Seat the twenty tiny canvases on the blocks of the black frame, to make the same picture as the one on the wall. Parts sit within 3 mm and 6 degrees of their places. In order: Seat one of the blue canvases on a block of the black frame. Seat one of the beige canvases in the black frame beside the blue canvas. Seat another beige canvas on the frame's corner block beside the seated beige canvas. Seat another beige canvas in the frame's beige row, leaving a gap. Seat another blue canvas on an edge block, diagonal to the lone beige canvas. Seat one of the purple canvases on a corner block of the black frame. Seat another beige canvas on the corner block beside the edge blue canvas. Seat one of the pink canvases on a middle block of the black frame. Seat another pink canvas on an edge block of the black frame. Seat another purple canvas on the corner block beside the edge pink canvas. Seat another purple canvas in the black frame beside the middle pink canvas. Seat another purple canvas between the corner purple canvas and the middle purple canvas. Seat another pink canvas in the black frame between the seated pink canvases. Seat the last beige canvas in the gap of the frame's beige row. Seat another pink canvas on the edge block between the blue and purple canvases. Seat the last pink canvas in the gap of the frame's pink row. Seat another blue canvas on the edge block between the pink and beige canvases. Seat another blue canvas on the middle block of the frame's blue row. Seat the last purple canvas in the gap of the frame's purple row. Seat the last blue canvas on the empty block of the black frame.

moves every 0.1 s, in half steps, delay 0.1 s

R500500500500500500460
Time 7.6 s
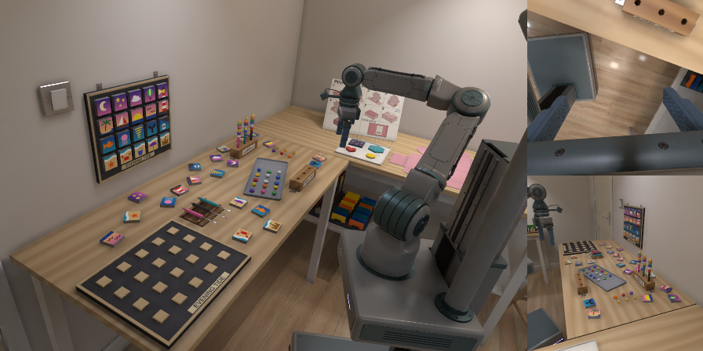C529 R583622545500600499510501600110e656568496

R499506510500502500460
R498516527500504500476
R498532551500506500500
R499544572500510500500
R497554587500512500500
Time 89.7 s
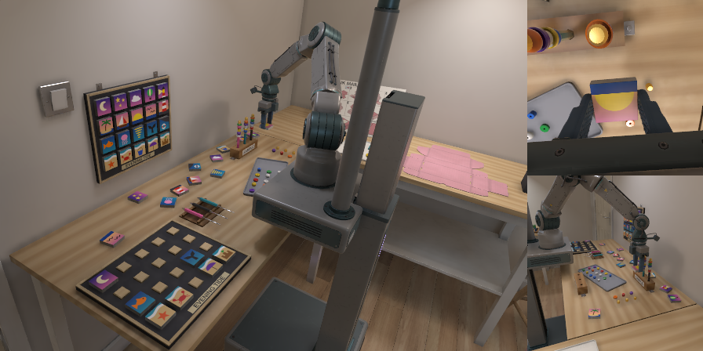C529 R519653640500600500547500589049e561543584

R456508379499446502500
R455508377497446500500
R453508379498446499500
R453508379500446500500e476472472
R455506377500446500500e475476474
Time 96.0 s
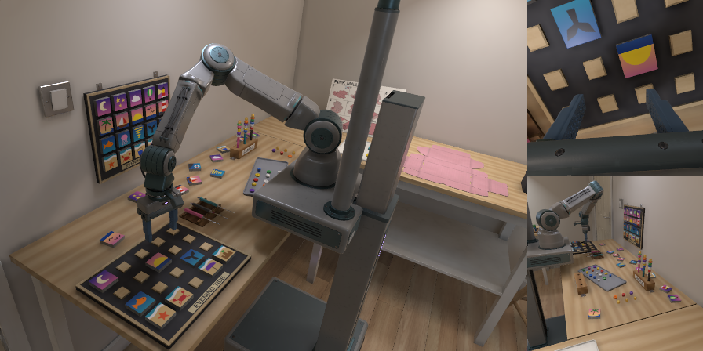C529 R444665454500600500429500429070e473558522

R494500631501564498500e539470578
R494500631500564500500e542474578
R492500633500564500500
R492500633500564500500
R492500630500564500500
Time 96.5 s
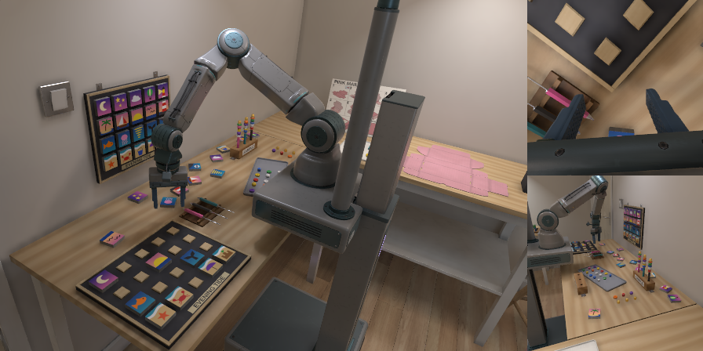C529 R443665488500600500402500480070e484550542

R492500633500564500500
R492500633500564500500
R492502630500564500500e540498552
R493514620501558498500e528510547
R496532607501552498500
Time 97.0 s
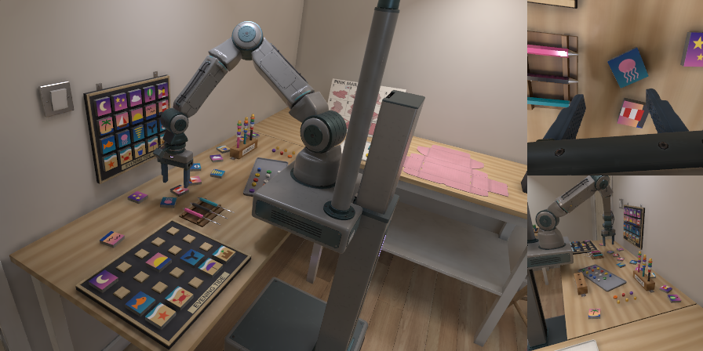C529 R441665522500600500407500538070e495546556

R496550570500534500500
R497560534500518500500
R499548510
R500528503
R500512500
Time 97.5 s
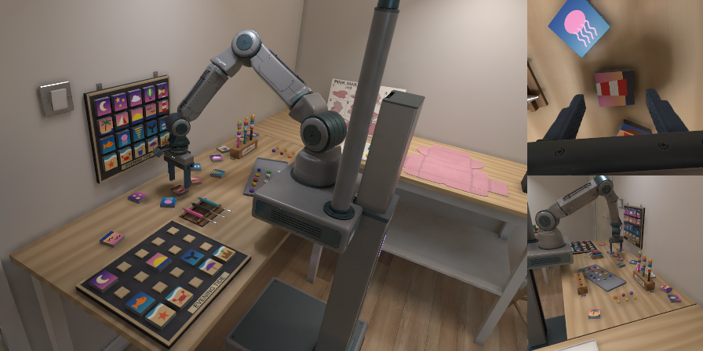C529 R440677538501600500421501562070e495553562

R500504500
hold
hold
hold
hold
R500518500
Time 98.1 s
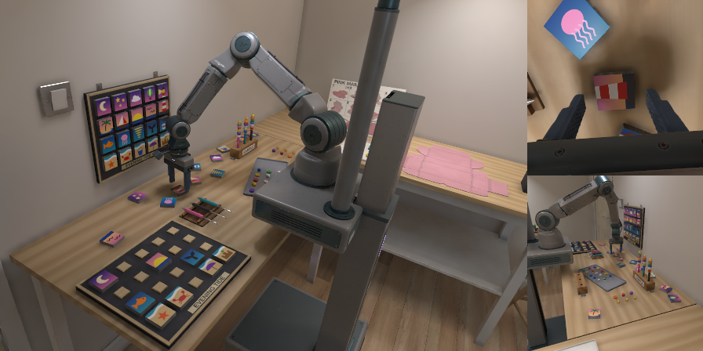C529 R440678538501600500421500561070e494554562

R498532499
R498534499
R500522500
hold
R500502500
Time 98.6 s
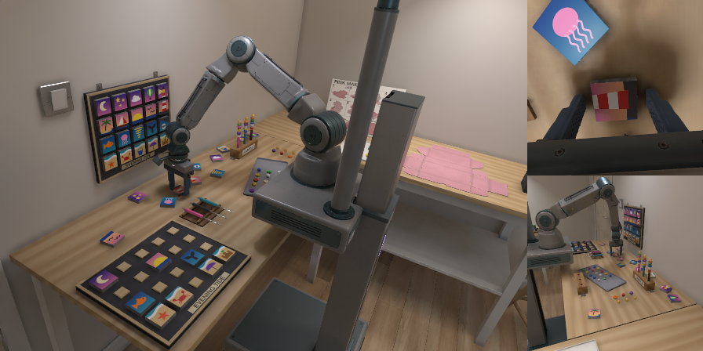C529 R440684538501600500421501561070e491558561

hold
hold
R500500500500502500473
hold
hold
hold
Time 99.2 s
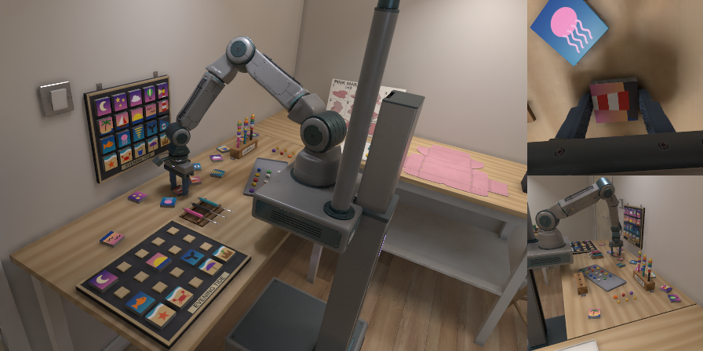C529 R440685538501600500421501562049e491558561

R500496500
R500476500
R500454500
R501426496500506500500e534454503
R506412487500514500500
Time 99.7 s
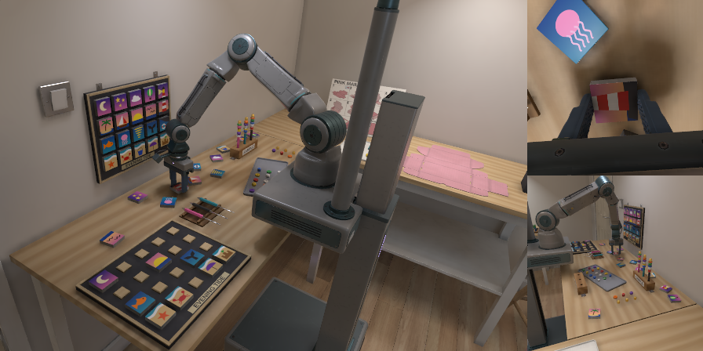C529 R439680538500600500422500562049e493555561

R509428471500534500500
R513458454500552500500
R514482446500562500500
R517494446500564500500
R517500446498564499500
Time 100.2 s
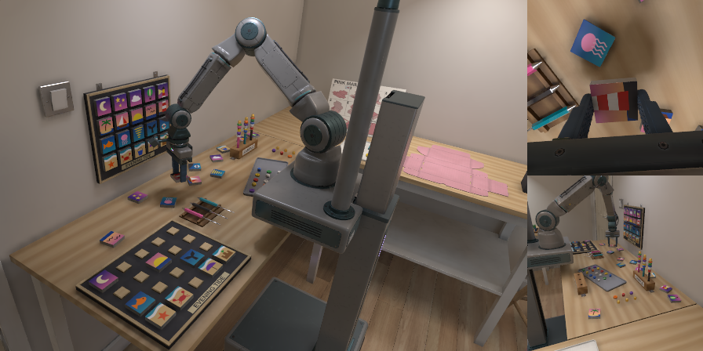C529 R442665530500600500447500585049e497542553

R517502443498566499500
R515500445499566502500
R517498443499566502500
R517498443500564500500e491484445
R515500445500564500500
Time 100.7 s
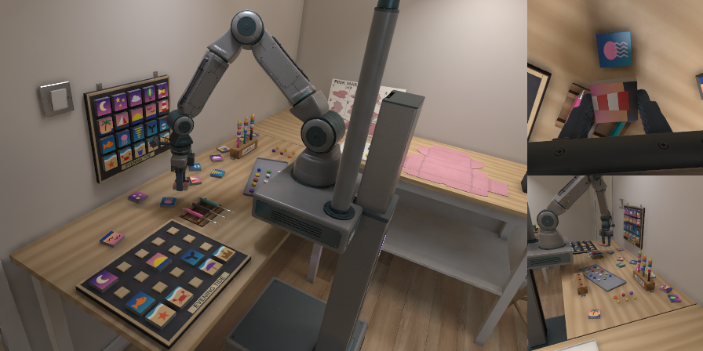C529 R446665515500600500503500600049e494535538

R517502446498566499500
R517500446498566499500
R515498445500566500500
R517500443500564500500
R517500443500564500500
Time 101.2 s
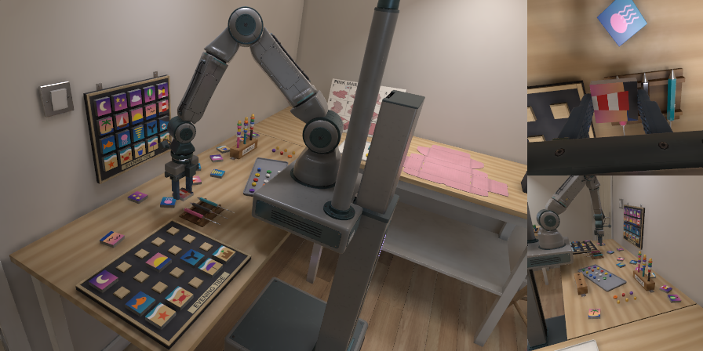C529 R450665501500600500558500581049e492532522

R517500446500566500500
R517500446500566500500
R517500446500566500500
R515498445499564502500
R517498446500564500500
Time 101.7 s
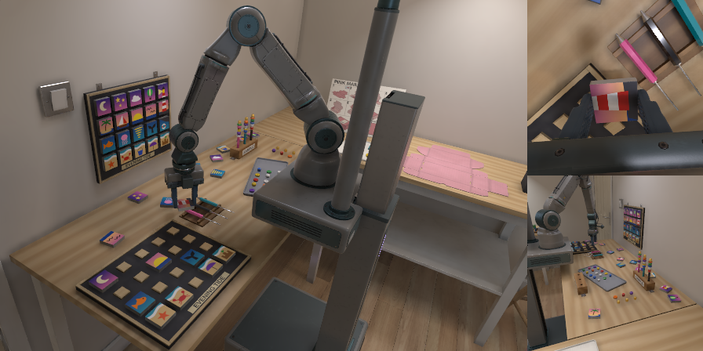C529 R455665487500600500594500535049e493529505

R517500446500566500500e510498445
R515500445500566500500
R516502448500562500500
R515504452500556500500
R512510461500546500500
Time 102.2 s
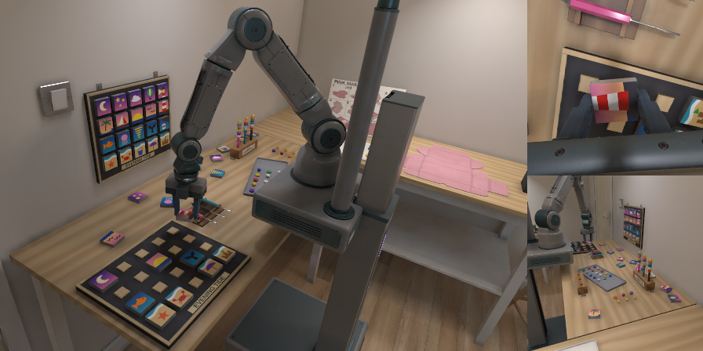C529 R459665473500600500597500477049e496529490

R509514471499534502500
R506512484499522502500
R504506493500512500500
R501502496
R500500497500502500500
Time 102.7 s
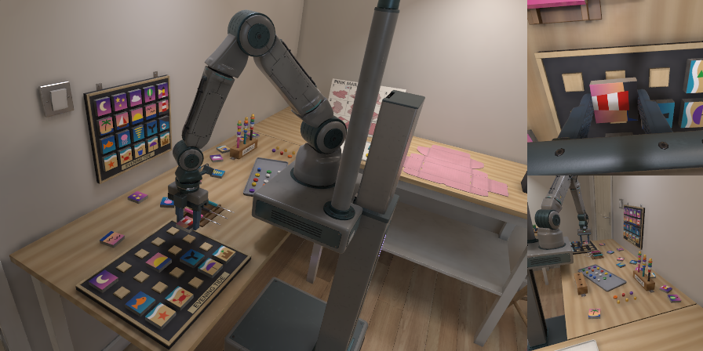C529 R461668466500600500587500451049e497530482

R500500500
hold
hold
hold
R503520503
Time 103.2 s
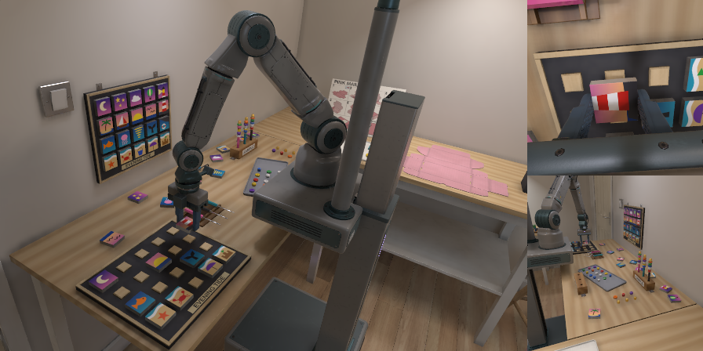C529 R461668466500600500587500450049e497530482

R505542507
R505550507
R502544504
R502532501
R502524501
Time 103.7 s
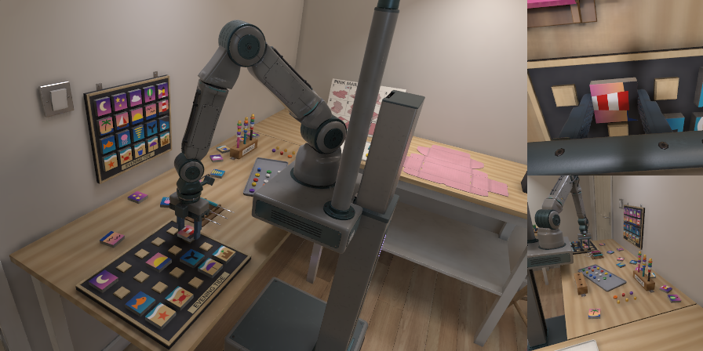C529 R461678467500600500587500450049e492536480

R500518500
R500516500
hold
hold
hold
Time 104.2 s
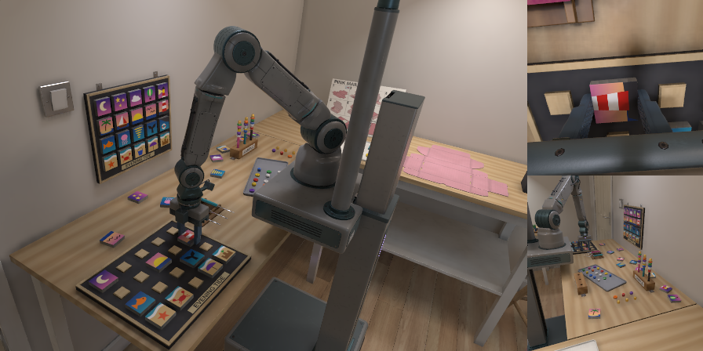C529 R461681467500600500587500450049e489540478

R500500500500500500510
R500500500500500500506
hold
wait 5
R500478500
R502452504
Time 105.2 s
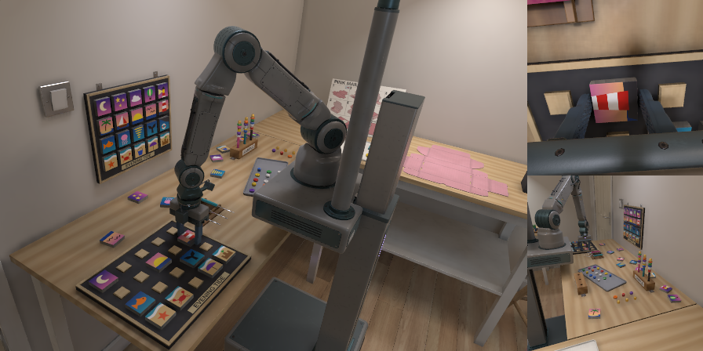C529 R461681467500600500587500450055e489540478

R504424520
R506414542500498500515e547436556
R510428577500496500500
R516450608500494500500
R519466626500492497500
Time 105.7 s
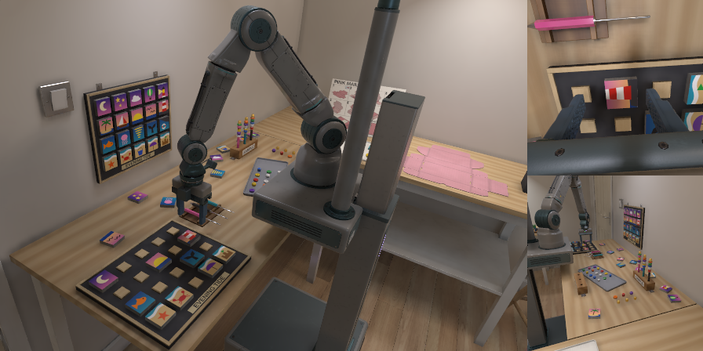C529 R463665475499600500587501451070e499527489

R519472629501492498500
R520476630500494500500
R519476629500494500500
R518474631501494498500
R519474629501494498500
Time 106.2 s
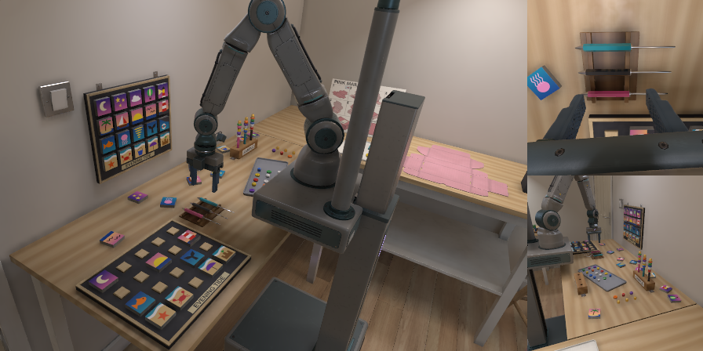C529 R468657508499600499590500457070e506519511

R522474629500492500500e540488576
R520474630500492500500e541490572
R519474632501494498500e538494564
R519474629501494498500
R519474629502494501500
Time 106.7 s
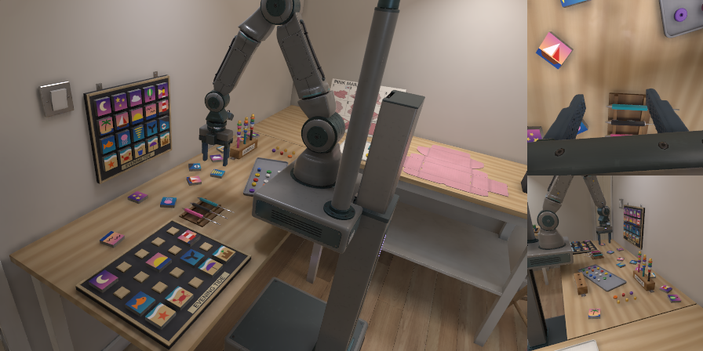C529 R473650542500600499593500463070e517516529

R520474630502494501500
R520476630501494498500
R519476629501492498500
R519476629500492500500
R520474627500494500500
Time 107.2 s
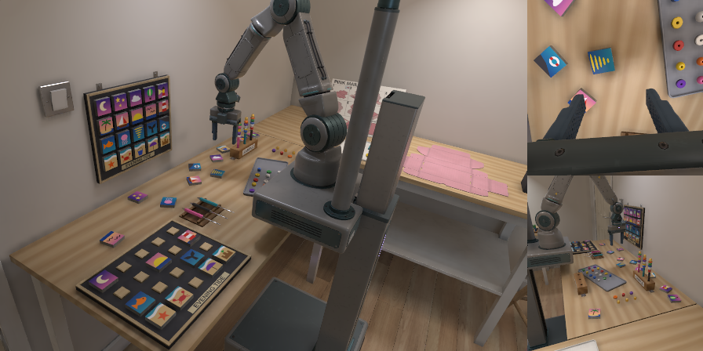C529 R478644575500600500595500469070e524517543

R520474627500494500500
R519474629503494500500e517526557
R520476630503494500500
R522476629500492500500
R519480629500492500500
